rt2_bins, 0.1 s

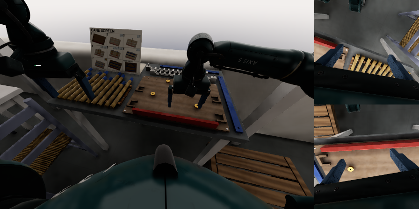R 405 -92 116, 0 0 -100, 0 100 0, 110. L 345 285 204, 0 0 -100, 0 100 0, 110. Base. Head 3 46. Camera 107 3 420, 69 4 -72, 5 -100 0

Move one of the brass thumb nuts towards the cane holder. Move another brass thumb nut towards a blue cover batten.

0 128 128 128 128 128 128 0 128 128 128 128 128 128 0 143 133 127 128 128
